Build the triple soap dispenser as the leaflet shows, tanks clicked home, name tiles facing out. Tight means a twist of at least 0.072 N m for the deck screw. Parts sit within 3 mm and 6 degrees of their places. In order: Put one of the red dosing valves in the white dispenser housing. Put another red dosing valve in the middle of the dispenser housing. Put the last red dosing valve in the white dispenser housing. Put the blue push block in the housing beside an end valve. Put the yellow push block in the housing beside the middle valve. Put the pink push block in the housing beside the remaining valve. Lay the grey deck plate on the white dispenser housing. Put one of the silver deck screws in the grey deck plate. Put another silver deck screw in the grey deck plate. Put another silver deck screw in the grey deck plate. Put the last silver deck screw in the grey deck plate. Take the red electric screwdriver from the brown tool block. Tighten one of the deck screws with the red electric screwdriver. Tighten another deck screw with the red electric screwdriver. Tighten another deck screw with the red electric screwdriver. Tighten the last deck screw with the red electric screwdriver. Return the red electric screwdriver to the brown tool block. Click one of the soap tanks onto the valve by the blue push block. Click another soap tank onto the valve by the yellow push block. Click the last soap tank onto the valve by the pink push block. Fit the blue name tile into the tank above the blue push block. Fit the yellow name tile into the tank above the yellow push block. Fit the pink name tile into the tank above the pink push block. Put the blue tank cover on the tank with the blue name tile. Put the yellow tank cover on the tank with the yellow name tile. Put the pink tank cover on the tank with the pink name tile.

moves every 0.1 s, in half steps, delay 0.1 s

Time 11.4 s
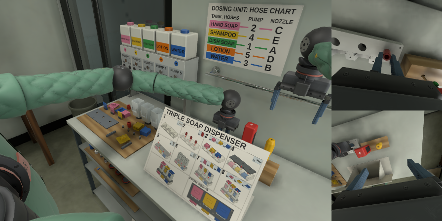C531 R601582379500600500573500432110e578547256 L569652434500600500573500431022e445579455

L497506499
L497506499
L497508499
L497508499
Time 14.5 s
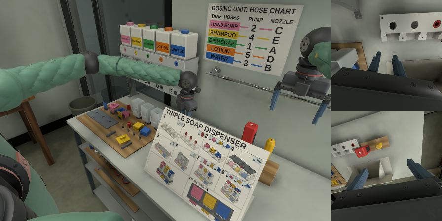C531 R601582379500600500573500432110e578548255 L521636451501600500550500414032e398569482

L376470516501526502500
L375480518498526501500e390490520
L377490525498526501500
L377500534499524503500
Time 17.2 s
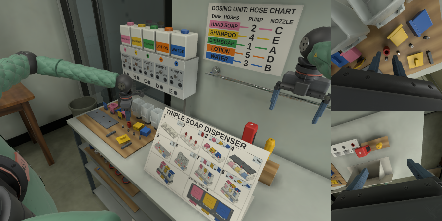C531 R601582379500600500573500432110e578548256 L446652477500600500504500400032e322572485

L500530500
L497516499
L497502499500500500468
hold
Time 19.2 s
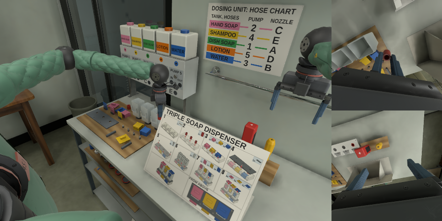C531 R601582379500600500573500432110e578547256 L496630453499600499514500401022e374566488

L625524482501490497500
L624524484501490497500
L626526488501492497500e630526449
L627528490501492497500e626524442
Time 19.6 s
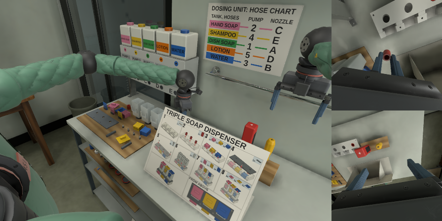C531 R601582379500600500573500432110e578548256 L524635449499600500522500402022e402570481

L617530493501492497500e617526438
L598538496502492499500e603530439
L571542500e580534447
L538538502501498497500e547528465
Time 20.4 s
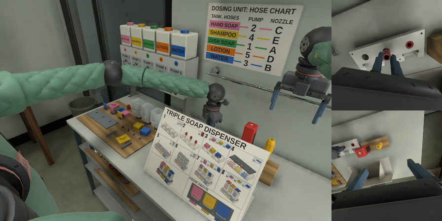C531 R601582379500600500573500432110e578547256 L556650446500600500529500404022e431576466

hold
hold
hold
L494496501
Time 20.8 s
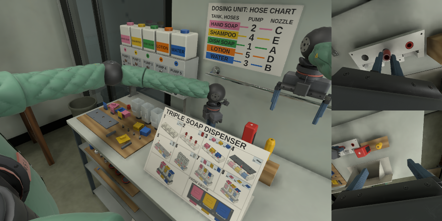C531 R601582379500600500573500432110e578547256 L556650446500600500529500404022e431577465

L492496502
hold
hold
hold
L497500499
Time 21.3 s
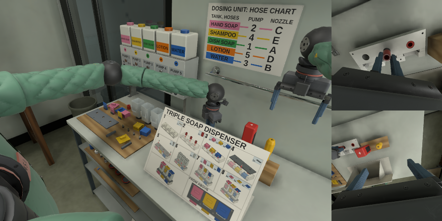C531 R601582379500600500573500432110e578547256 L555650447500600500529500404022e430577466

L497504499
L498506501
L498508501
L497508499
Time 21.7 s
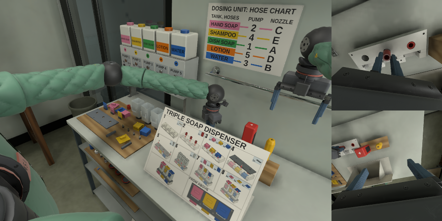C531 R601582379500600500573500432110e578547256 L556651447500600500529500404022e431578466

L499508498
L497506499
L497506499
L497508499
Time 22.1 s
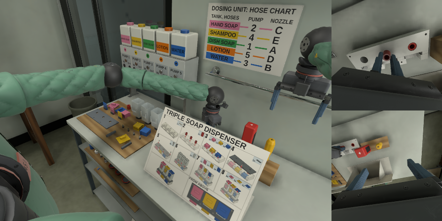C531 R601582379500600500573500432110e578547256 L556654447500600500529500404022e431579465

L497508499
L497508499
L497506499
L497506499
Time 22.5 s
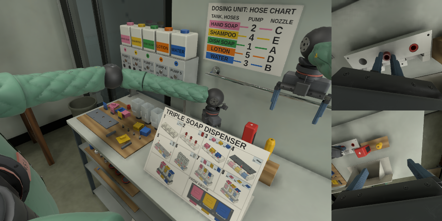C531 R601582379500600500573500432110e578547256 L556656447500600500529500404022e431581465

hold
L497500499
hold
hold
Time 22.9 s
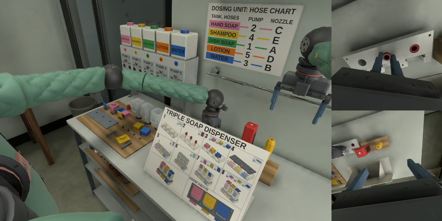C531 R601582379500600500573500432110e578547256 L556657447500600500529500404022e431581465

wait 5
L497496499502500499510
hold
hold
L497496499
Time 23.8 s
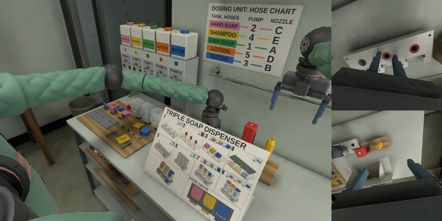C531 R601582379500600500573500432110e578547256 L556657447500600500529500404032e431581465

L497488499
L497470499
L494444501e510478497
L481416503e501464506
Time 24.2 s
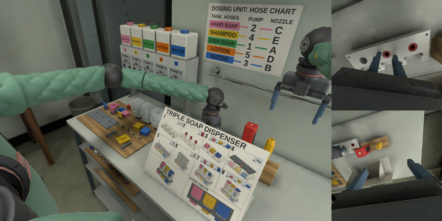C531 R601582379500600500573500432110e578547256 L556654447500600500529500404032e431580465

L462400510e477460520
L433408514e454466532
L409420521498500501503e434466541
L387444528
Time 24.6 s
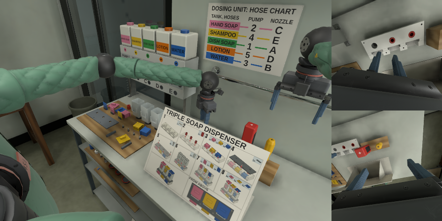C531 R601582379500600500573500432110e578547256 L545634449500600501529501404032e422570472

L381468529
L375482530
L372492529e394500536
L373498531e393500529
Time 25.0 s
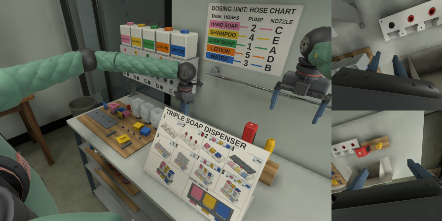C531 R601582379500600500573500432110e578548256 L519628455500600500529500404035e398566482

L373498536e390506524
L378500540e393504518
L382500551498500501503e390504512
L386498563e392504507
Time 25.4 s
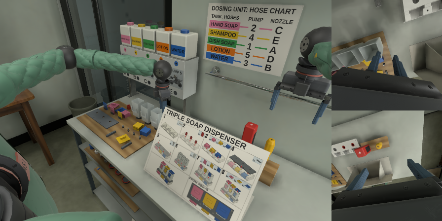C531 R601582379500600500573500432110e578548255 L492628464500600500529500404035e372565488

L393500568500500500505e402502501
L401498577
L408496585
L412498594
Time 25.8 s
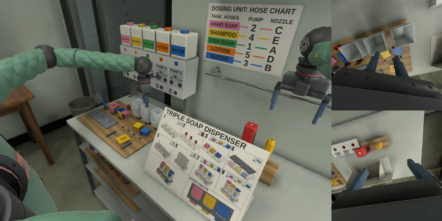C531 R601582379500600500573500432110e578548255 L470628480501600500529500404040e346564489

L422500598e438498491
L427500604e450496491
L431504607501500502503e464502492
L433514606e471510493
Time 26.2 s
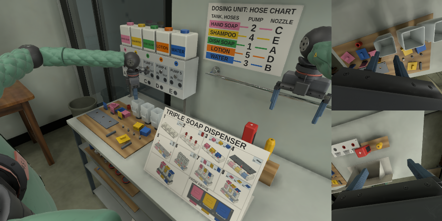C531 R600582379500600500573500432110e578547256 L453628502501600500529500404040e328564487

L436528599e477508495
Re501504515 L441552587
L455562568e496528497
L471568543e510532501
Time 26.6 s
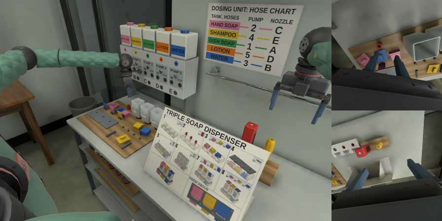C531 R601582379500600500573500432110e578548256 L440637523500600500529500404043e320565484

L484566520
L497540506
L499522498
L498508496
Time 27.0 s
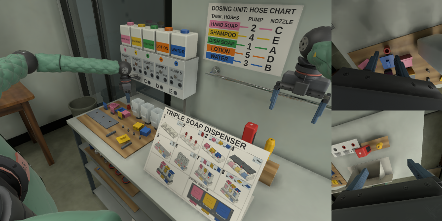C531 R600582379500600500573500432110e578548256 L437649528500600500529500404043e319570484

hold
hold
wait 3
L501496497
L503496496
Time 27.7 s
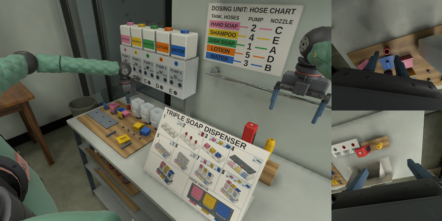C531 R600582379500600500573500432110e578548256 L436650528500600500529500404043e319571484

hold
hold
hold
L497516499
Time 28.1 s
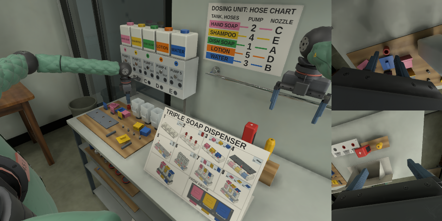C531 R600582379500600500573500432110e578548256 L437650528500600500529500404043e320571484

L497536499
L499538498
L499528498
L499514498
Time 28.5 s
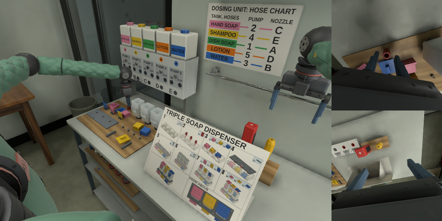C531 R600582379500600500573500432110e578548256 L437657528500600500529500404043e320573484

L501502497500500500460
L501496497500498500460
L499496498500500500460
L499496498500500500474
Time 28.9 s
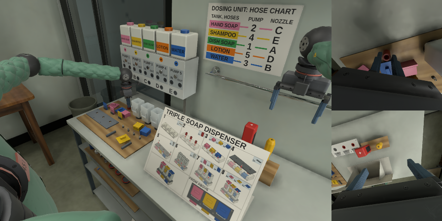C531 R600582379500600500573500432110e578548256 L437659528500600500529500404023e321574484

L499494498
L499478494
L501458486e505488502
L501436461e498478501
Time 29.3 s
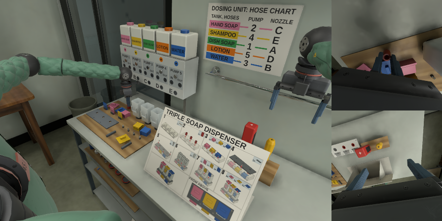C531 R600582379500600500573500432110e578548256 L437656527500600500529500404022e320574484

L502422433e490478499
L503420409500500500500e487480498
L507420396e490478499
L514430392e504482503
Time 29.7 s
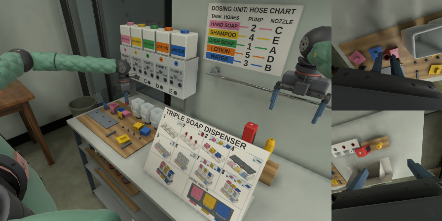C531 R600582379500600500573500432110e578547255 L437640512500600501529501404022e315568483

L529438391
L551446394
L571454401
L589466412e600494525
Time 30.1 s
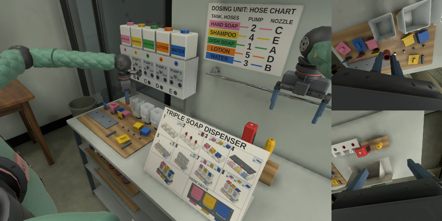C531 R600582379500600500573500432110e578548256 L446627489500600501529501404022e318564484

L601476422e614494524
L609484433e625498520
L614490442
L616494450
